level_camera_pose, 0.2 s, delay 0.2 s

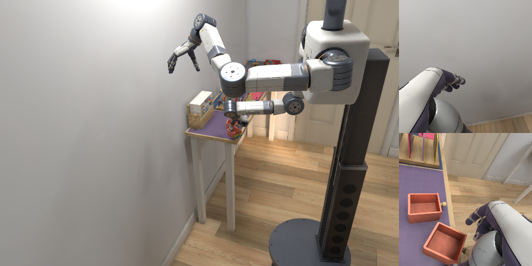R 153 953 1579, -15 96 22, 82 0 58, 50, tips 15 3 124, 15 91 126, 6 44 74, -10 40 66, -21 39 60. L -100 497 1351, 0 100 0, 99 0 -14, 96, tips 15 12 123, 21 -106 124, 4 -106 125, -13 -107 122, -28 -104 102. Camera 1020, -4 53 85, 100 7 0
R538738645485596522582500558050t500500500i500500500m500500500r500500500l500500500 L475624588500600500599500486096t500500500i500500500m500500500r500500500l500500500

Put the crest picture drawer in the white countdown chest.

R538744645485597520581500559043t500505500i501496500l500500499
